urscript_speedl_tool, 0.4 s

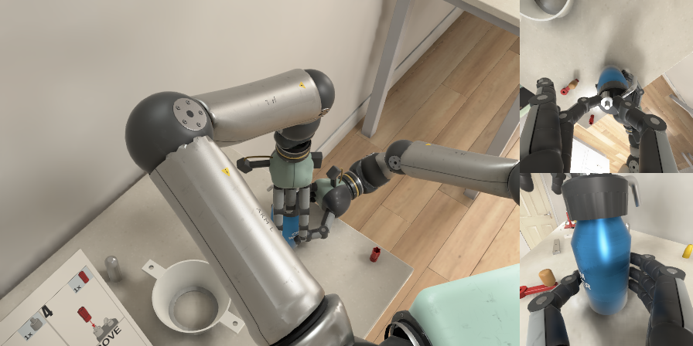R 107 1086 673, -83 9 -55, -55 0 83, 62, tips 0 -42 144, 23 38 146, 0 38 146, -23 38 146. L 92 961 651, 1 100 0, -6 0 100, 13, tips 0 17 144, 23 -84 143, 0 -13 146, -23 -79 145. Base. Camera 1139, 3 80 59, 100 -4 0

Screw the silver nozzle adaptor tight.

speedl(in_tool([0.000, 0.000, 0.000, 0.00, 0.00, 0.00]), a=5) # right
rq_move(158) # right
set_thumb([0.000, 0.000, 0.000]) # right
set_index([0.000, 0.000, 0.000]) # right
set_middle([0.000, 0.000, 0.000]) # right
set_ring([0.000, 0.000, 0.000]) # right
speedl(in_tool([0.001, 0.000, 0.001, -0.01, 0.00, 2.07]), a=5) # left
rq_move(255) # left
set_thumb([0.000, 0.000, 0.000]) # left
set_index([0.000, 0.000, 0.000]) # left
set_middle([0.000, 0.000, 0.000]) # left
set_ring([0.000, 0.000, 0.000]) # left
set_base([0.000, 0.000, 0.000])
